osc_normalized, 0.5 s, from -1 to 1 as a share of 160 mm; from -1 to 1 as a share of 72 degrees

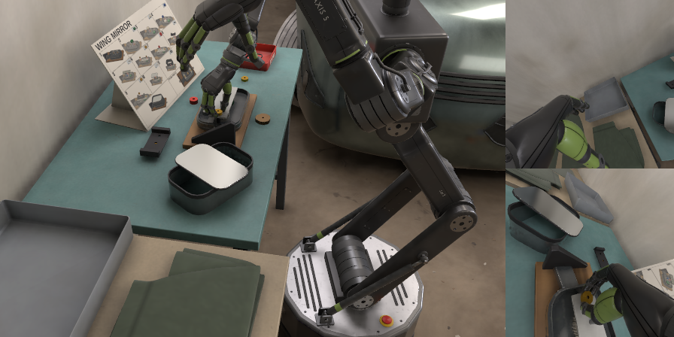R 454 -157 895, -1 -1 -100, 83 55 -1, 17, tips 15 32 124, 24 64 125, 6 65 125, -10 41 58, -22 40 53. L 459 382 1353, 0 0 -100, -100 0 0, 96, tips 15 12 123, 21 -106 124, 4 -106 125, -13 -107 122, -28 -104 102. Base. Camera 480 1217 1791, -7 -77 -63, -100 9 1

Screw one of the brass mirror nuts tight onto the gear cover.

[0.005, 0.014, 0.000, -0.007, -0.004, -0.648, 0.96, 0.001, 0.028, -0.014, -0.002, -0.018, -0.008, -0.005, -0.011, -0.005, 0.001, 0.011, -0.009, -0.002, 0.005, -0.011, -0.002, -0.001, 0.001, 0.000, 0.000, 0.000, -1.00, 0.000, 0.000, 0.000, 0.000, 0.000, 0.000, 0.000, 0.000, 0.000, 0.000, 0.000, 0.000, 0.000, 0.000, 0.000, 0.000, 0.000, 0.000]
